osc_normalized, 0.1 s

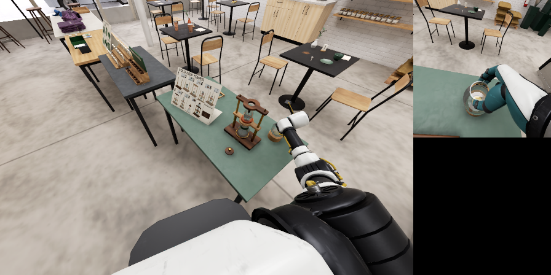R 464 -691 146, 46 5 -89, 11 -99 0, 44, tips 15 15 124, 24 75 125, 6 74 125, -10 40 62, -21 39 57. Base. Camera 64 -32 781, 57 -21 -79, -34 -94 0

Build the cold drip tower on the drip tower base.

[0.005, 0.011, 0.122, 0.001, 0.001, 0.006, 0.38, 0.000, 0.000, 0.000, 0.000, 0.000, 0.000, 0.000, 0.000, 0.000, 0.000, 0.000, -0.009, 0.000, 0.000, 0.000, 0.000, 0.000, 0.000]
